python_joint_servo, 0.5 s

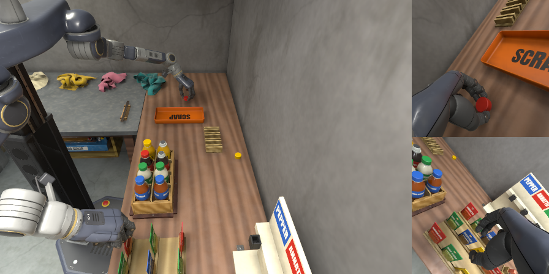R joints 99 68 -78 108 89 -74 -29, 390 -370 245, 0 -1 -100, 84 55 0, 37, tips 15 21 125, 23 73 125, 6 73 126, -10 40 66, -21 39 60. L joints 94 65 -96 47 113 -54 -77, 372 613 39, 0 0 -100, -97 26 0, 23, tips 14 -26 125, 24 -64 126, 6 -65 125, -10 -40 60, -21 -40 55. Torso joints 655. Base. Camera 636 -624 834, -8 75 -66, 99 14 4
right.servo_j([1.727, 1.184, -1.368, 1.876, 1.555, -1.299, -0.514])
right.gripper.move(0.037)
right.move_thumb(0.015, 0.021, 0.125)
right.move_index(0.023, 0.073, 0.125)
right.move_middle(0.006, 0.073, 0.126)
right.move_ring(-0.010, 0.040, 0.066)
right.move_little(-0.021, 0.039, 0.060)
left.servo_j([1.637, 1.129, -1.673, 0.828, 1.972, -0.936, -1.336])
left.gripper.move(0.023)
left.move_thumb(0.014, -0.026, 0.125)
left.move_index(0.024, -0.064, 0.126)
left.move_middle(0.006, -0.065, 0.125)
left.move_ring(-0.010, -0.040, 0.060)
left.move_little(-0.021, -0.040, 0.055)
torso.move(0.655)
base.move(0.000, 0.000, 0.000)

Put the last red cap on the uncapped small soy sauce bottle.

right.servo_j([1.727, 1.183, -1.369, 1.876, 1.553, -1.297, -0.515])
right.gripper.move(0.038)
right.move_thumb(0.015, 0.021, 0.124)
right.move_middle(0.006, 0.074, 0.126)
left.servo_j([1.824, 1.250, -1.887, 1.449, 1.755, -0.716, -0.820])
left.gripper.move(0.008)
left.move_thumb(0.017, -0.043, 0.121)
left.move_index(0.023, -0.054, 0.123)
left.move_middle(0.006, -0.059, 0.123)
left.move_ring(-0.010, -0.040, 0.058)
left.move_little(-0.021, -0.041, 0.052)
